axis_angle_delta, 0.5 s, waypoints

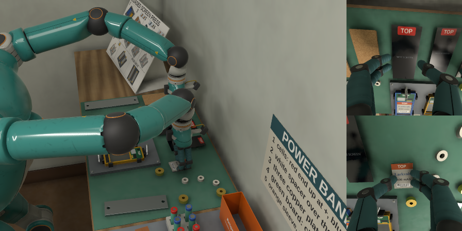R 590 -129 842, 0 1 -100, 6 -100 -1, 27, tips 0 -24 145, 12 21 147, -12 21 146. L 624 71 875, -1 0 -100, 1 -100 0, 55, tips 0 37 146, 12 -35 147, -12 -35 146. Base. Camera 331 -1036 1690, 20 79 -58, 97 -24 1

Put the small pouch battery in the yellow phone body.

right position: -1.5 0.5 3.4; rotation: 0.32 0.43 -0.84 0.6; gripper: 1.3; thumb: 0.0 0.6 -0.2; index: 0.0 -0.5 -0.2; middle: 0.0 -0.3 -0.1
left position: 0.0 0.0 0.0; gripper: 5.4; thumb: 0.0 0.0 0.1; index: 0.0 0.1 0.0; middle: 0.0 0.0 0.0
base: 0.0 0.0 0.0
